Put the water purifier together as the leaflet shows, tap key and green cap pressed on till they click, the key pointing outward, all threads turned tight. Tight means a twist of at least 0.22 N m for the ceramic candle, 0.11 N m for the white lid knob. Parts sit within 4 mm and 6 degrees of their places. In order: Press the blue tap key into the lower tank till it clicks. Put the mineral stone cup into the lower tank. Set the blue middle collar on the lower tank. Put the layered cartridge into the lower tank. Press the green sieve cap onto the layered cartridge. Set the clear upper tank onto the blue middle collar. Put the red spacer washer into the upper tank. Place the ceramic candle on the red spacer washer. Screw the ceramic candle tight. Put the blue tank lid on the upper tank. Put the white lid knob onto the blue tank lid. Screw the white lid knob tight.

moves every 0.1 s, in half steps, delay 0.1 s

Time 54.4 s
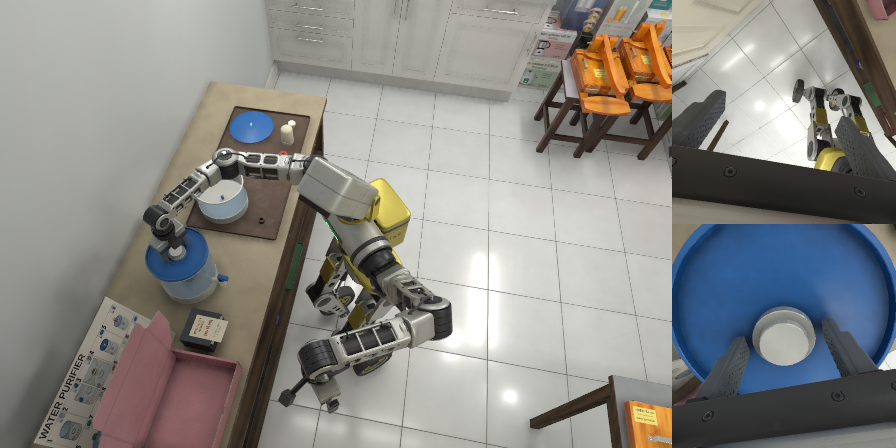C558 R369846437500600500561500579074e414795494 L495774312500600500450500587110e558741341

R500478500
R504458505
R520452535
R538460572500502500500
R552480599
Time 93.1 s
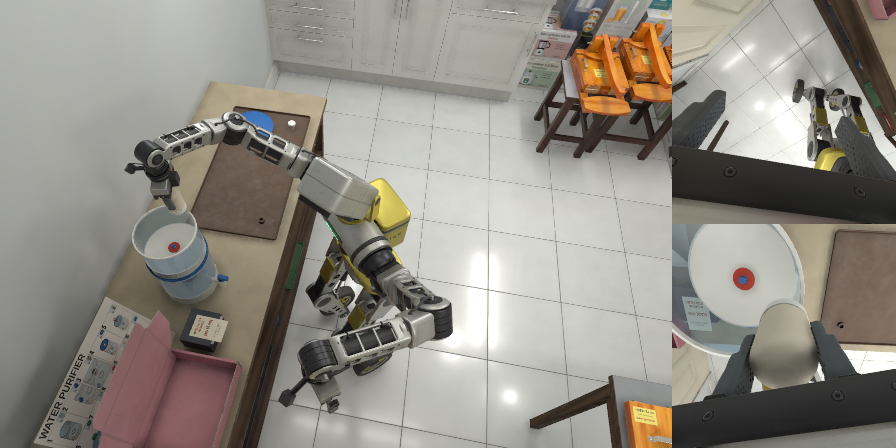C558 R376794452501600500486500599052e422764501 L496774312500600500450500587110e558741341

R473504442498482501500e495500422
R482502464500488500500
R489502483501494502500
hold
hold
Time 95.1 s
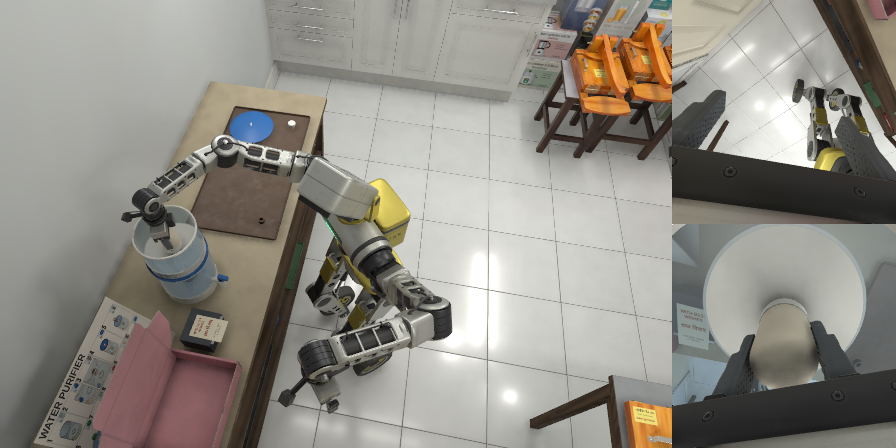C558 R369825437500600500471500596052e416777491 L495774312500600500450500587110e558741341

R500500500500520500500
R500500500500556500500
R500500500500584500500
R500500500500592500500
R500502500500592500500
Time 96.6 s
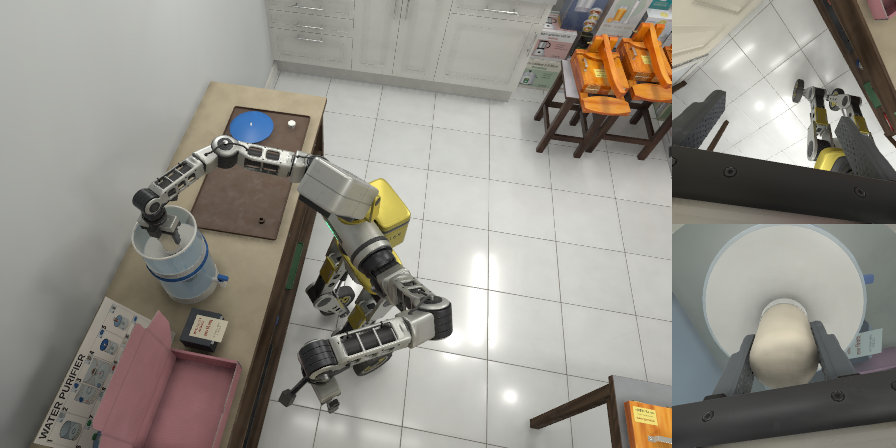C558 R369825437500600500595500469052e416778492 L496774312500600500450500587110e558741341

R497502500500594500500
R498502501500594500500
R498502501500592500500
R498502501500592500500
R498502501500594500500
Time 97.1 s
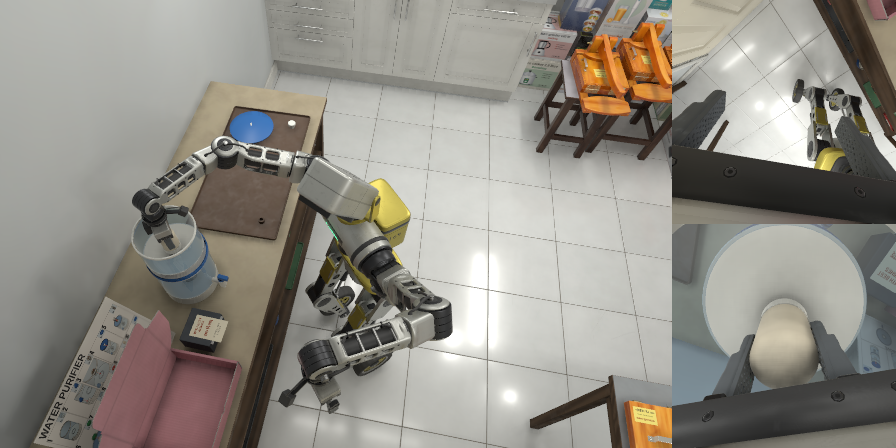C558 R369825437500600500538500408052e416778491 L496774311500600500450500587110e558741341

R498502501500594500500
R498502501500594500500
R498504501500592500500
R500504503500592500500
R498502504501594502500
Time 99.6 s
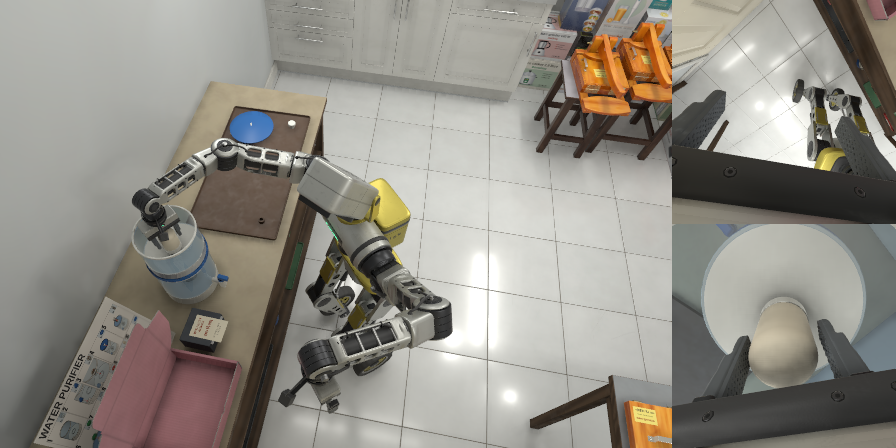C558 R369825437500600500434500424065e415781491 L495774312500600500450500587110e558741341

R500500500500390500500
R500500500500390500500
R500500500500390500500
R500500500500390500500e500498500
R500500500500390500500
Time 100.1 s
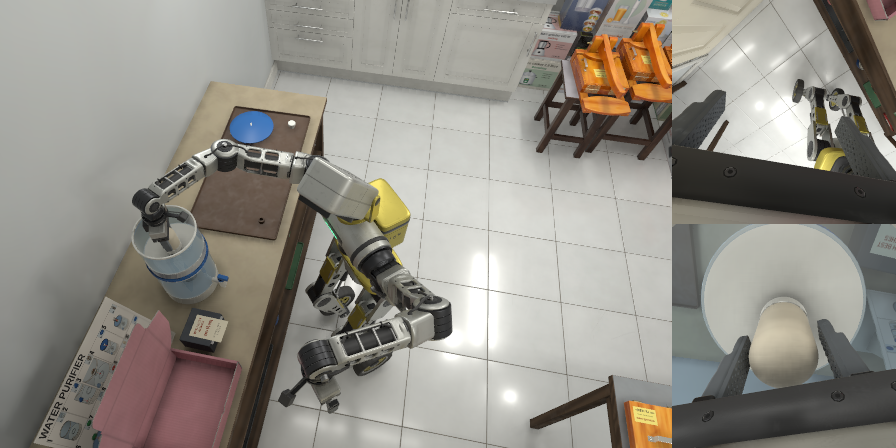C558 R369825437500600500531500405065e415782492 L495774312500600500450500587110e558741341

R500500500500390500500
R500500500500390500500
R500500500500390500500e501500502
R500500500501390502500
R500500500501390502500
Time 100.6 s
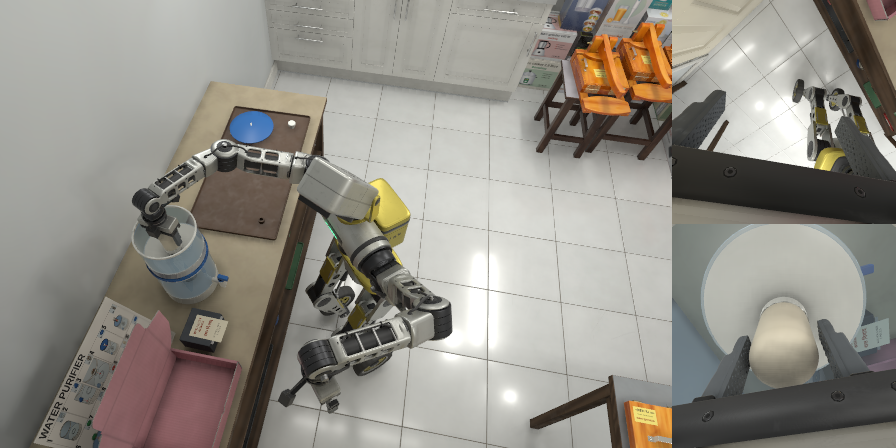C558 R369825437500600500597500477065e415782492 L495774312500600500450500587110e558741341

R500502500500388500500
R500500500500388500500e500498500
R500500500500390500500
R500498500500398500460
R500500500500436500460
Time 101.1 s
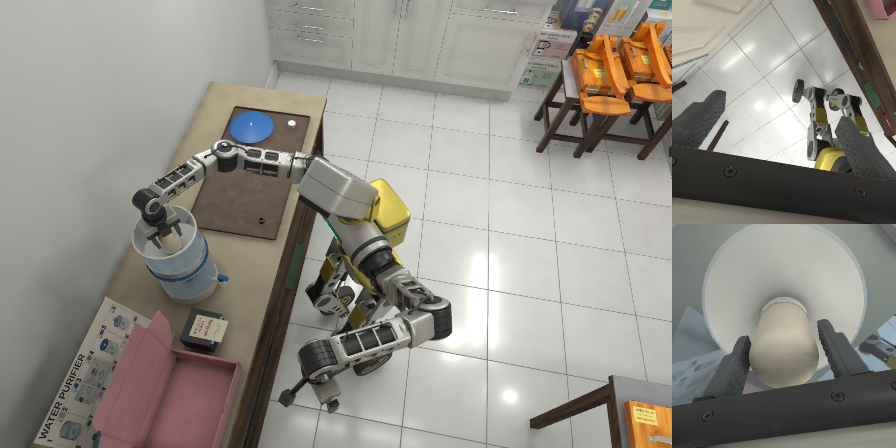C558 R369825437500600500570500572065e415783492 L496774312500600500450500587110e558741341

R500500500500484500460
R500504500500540500490
R500506500500586500490e500494500
R500506500500608500490
R500506500500612500500
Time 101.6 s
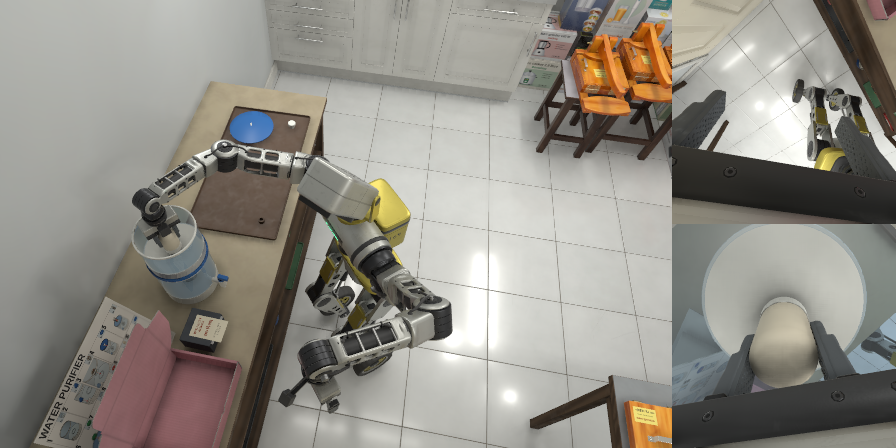C558 R369825437500600500589500545052e415782492 L496774312500600500450500587110e558741341

R500506500500612500500
R500506500500612500500e501496502
R500506500500612500500
R500506500500612500500
R500506500500612500500
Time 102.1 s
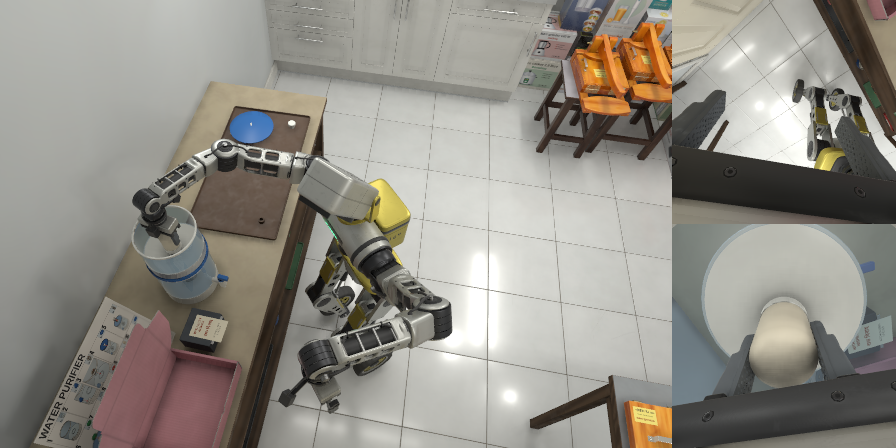C558 R369825437500600500584500446052e415782492 L496774312500600500450500587110e558741341

R500506500500612500500e500496500
R500506500500612500500
R500506500500612500500
R500506500500612500500
R500506500500612500500e501494502
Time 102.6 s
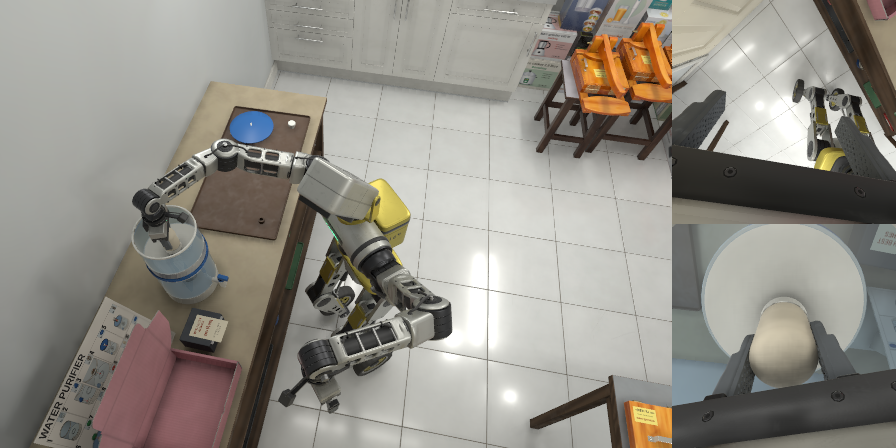C558 R369825437500600500508500400052e415782491 L496774312500600500450500587110e558741341

R500506500500612500500
R500506500500612500500
R500506500500612500500
R500506500500612500500
R500506500500612500500e502494503
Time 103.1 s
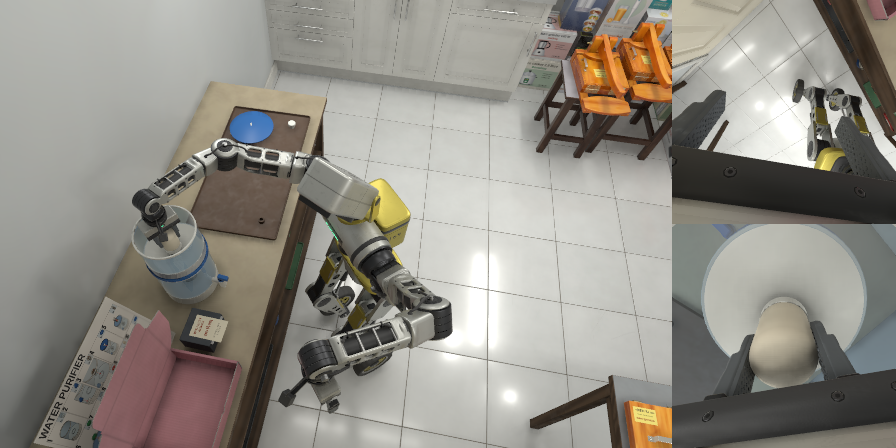C558 R369825437500600500419500442052e415781491 L496774312500600500450500587110e558741341

R500506500500612500500
R500506500500612500500
R500506500500606500500
R500506500500568500500
hold
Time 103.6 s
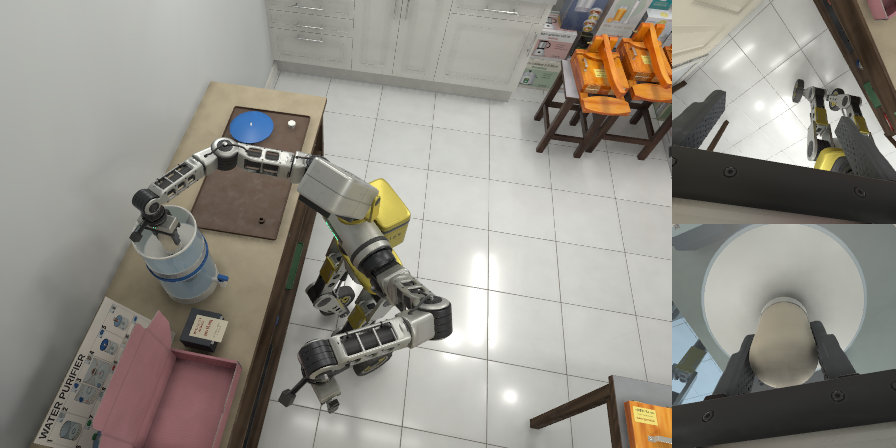C558 R369825437500600500406500535052e415780491 L496774312500600500450500587110e558741341

hold
hold
R500504500500500500513
R500500500500492500500
R500498500498454501500e500496503
R500498500498414501500
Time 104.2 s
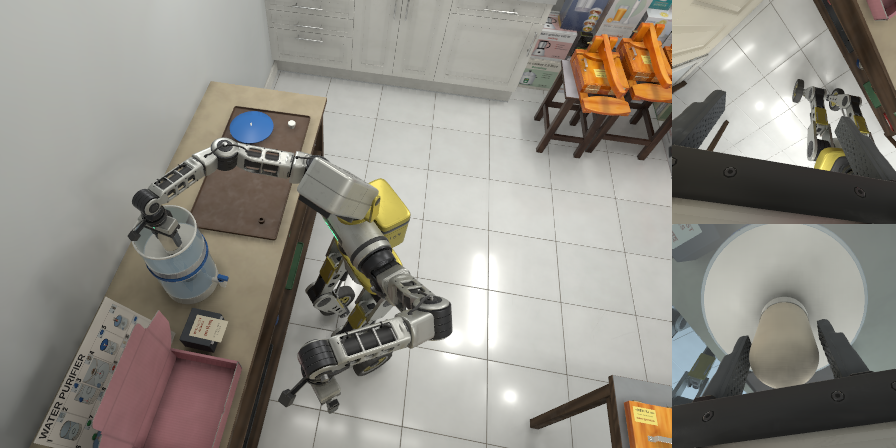C558 R369825437501600500407500537065e415780491 L495774312500600500450500587110e558741341

R500500500500394500500
R500502500500390500500e499502498
R499500498500390500500
R500498500500390500500
R500500500500390500500e500500500
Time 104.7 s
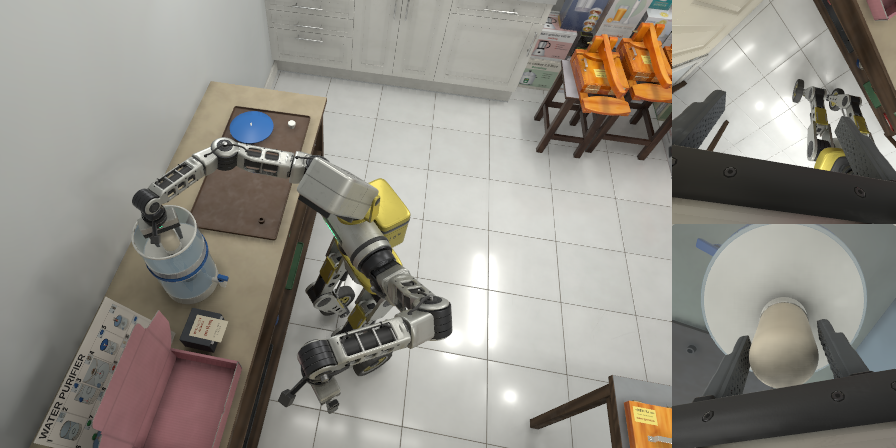C558 R369825437500600500415500448065e415780492 L495774312500600500450500587110e558741341

R498500501500390500500
R500500500500390500500
R500502500500390500500
R500500500500390500500e501502502
R500500500500390500500
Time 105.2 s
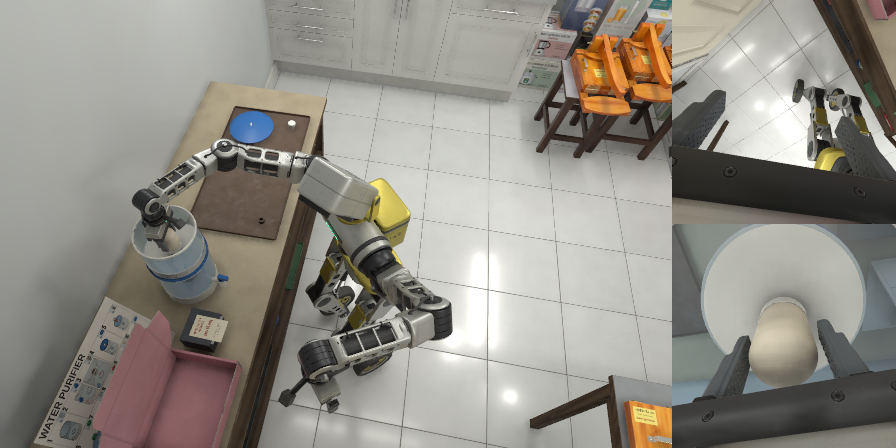C558 R369825437500600500511500401065e415782492 L495774312500600500450500587110e558741341

R500500500500390500500
R500500500500390500500e500500500
R500500500501390502500
R500500500501390502500
R500500500500390500500
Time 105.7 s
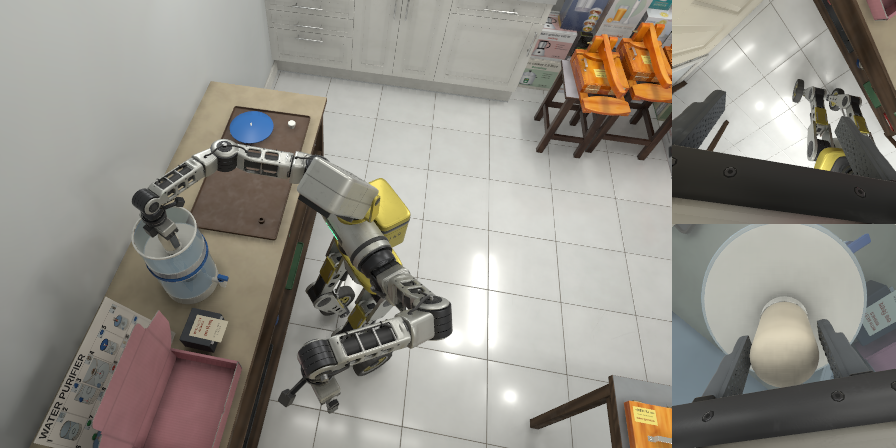C558 R369825437500600500586500449065e415782492 L495774312500600500451500587110e558741341

R500500500500390500500e500498500
R500500500500390500500
R500500500500390500500
R500500500500390500500
R500500500500396500460e500498500
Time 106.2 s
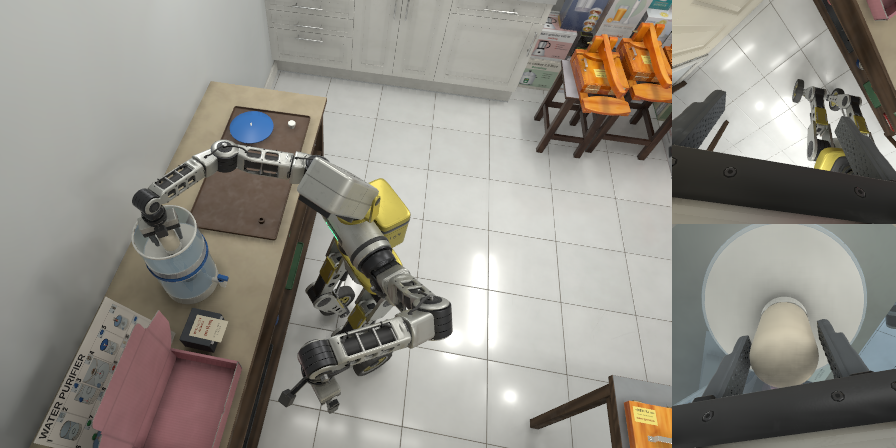C558 R369825437500600500588500547065e415783491 L496774312500600500450500587110e558741341

R500500500500434500460
R500500500500484500460
R500502500500542500490
R500506500500586500490
R500506500500606500490
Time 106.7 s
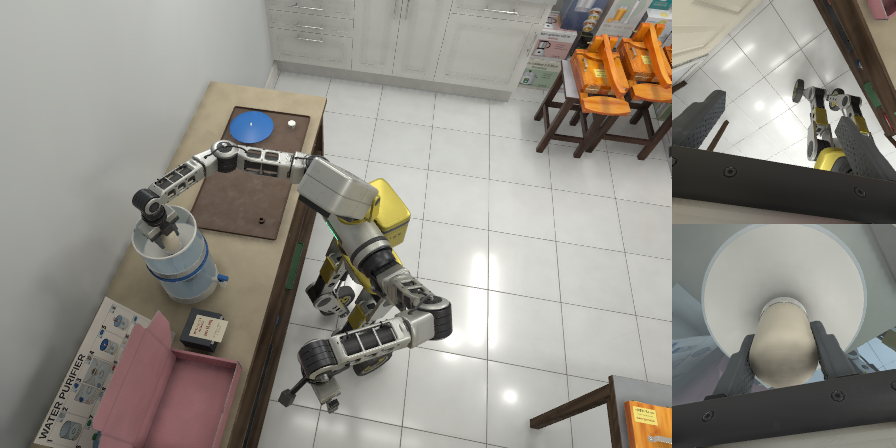C558 R369825437500600500572500569052e415783491 L495774312500600500450500587110e558741341

R500506500500612500500e500494500
R500506500500612500500
R500506500500612500500
R500506500500612500500
R500506500500610500500e501496502
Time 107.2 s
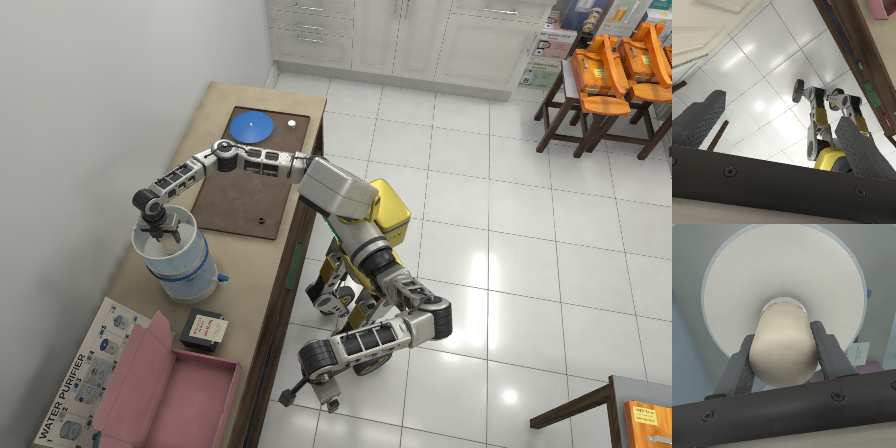C558 R369825437500600500599500484052e415782492 L496774312500600500450500587110e558741341

R500506500500610500500
R500506500500612500500
R500506500500612500500
R500506500500610500500e501496502
R500506500500610500500
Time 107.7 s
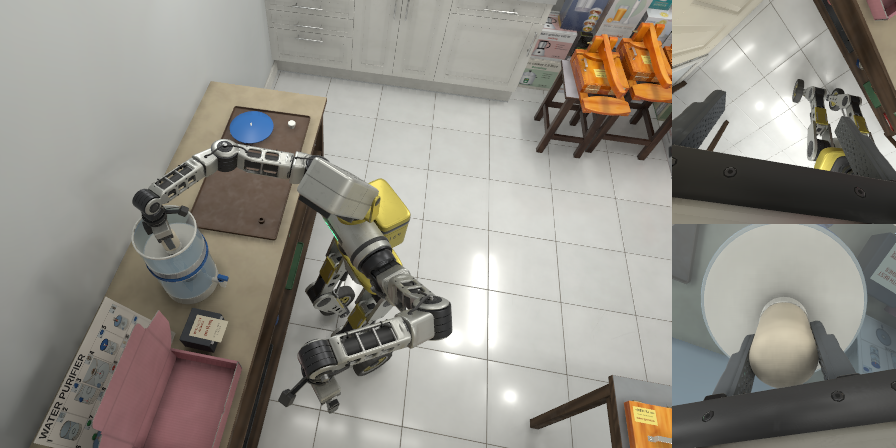C558 R369825437500600500537500407052e415782492 L496774312500600500451500587110e558741341

R500506500500612500500
R500506500500612500500
R500506500500612500500e501494502
R500506500500612500500
R500506500500610500500
